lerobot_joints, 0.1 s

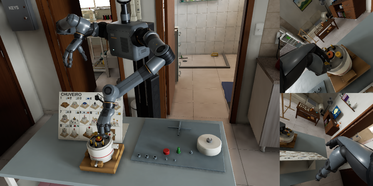R joints 92 48 -59 104 -111 94 -108, 505 25 1291, 0 0 -100, 100 0 0, 96, tips 17 -13 122, 29 106 123, 6 107 125, -18 107 121. L joints 54 75 -80 99 37 -52 88, 631 360 999, 0 1 -100, -91 -41 0, 9, tips 17 -34 123, 25 -58 124, 6 -62 125, -14 -43 56. Torso joints 805. Camera 1138 1142 1717, -63 -61 -48, -66 74 -8
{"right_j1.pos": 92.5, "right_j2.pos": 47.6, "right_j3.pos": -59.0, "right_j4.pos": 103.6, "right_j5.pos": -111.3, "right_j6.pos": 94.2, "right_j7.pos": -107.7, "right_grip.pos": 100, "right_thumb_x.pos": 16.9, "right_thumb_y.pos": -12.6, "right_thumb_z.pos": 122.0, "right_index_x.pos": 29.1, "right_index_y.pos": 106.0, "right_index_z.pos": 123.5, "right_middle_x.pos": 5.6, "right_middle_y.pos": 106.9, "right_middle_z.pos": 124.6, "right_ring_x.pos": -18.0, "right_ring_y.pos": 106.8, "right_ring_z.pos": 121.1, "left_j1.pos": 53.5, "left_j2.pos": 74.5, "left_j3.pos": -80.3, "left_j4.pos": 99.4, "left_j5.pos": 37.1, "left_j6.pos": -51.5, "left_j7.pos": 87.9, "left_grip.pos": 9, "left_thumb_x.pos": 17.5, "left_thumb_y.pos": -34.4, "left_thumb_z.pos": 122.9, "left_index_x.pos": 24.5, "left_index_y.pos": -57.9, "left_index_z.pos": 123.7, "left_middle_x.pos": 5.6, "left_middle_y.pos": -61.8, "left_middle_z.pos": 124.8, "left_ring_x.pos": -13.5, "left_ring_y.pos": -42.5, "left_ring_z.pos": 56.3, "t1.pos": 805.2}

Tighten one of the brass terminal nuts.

{"right_j1.pos": 92.4, "right_j2.pos": 47.8, "right_j3.pos": -59.0, "right_j4.pos": 103.7, "right_j5.pos": -111.4, "right_j6.pos": 94.1, "right_j7.pos": -107.7, "right_grip.pos": 100, "right_thumb_x.pos": 16.8, "right_thumb_y.pos": -12.6, "right_thumb_z.pos": 122.0, "right_index_x.pos": 29.1, "right_index_y.pos": 105.9, "right_index_z.pos": 123.5, "right_middle_x.pos": 5.6, "right_middle_y.pos": 106.9, "right_middle_z.pos": 124.6, "right_ring_x.pos": -18.0, "right_ring_y.pos": 106.8, "right_ring_z.pos": 121.1, "left_j1.pos": 55.7, "left_j2.pos": 79.0, "left_j3.pos": -84.2, "left_j4.pos": 98.3, "left_j5.pos": 46.1, "left_j6.pos": -31.5, "left_j7.pos": 62.0, "left_grip.pos": 0, "left_thumb_x.pos": 17.6, "left_thumb_y.pos": -47.3, "left_thumb_z.pos": 117.9, "left_index_x.pos": 24.6, "left_index_y.pos": -53.6, "left_index_z.pos": 122.5, "left_middle_x.pos": 5.6, "left_middle_y.pos": -53.1, "left_middle_z.pos": 121.4, "left_ring_x.pos": -13.4, "left_ring_y.pos": -42.4, "left_ring_z.pos": 56.4, "t1.pos": 806.1}
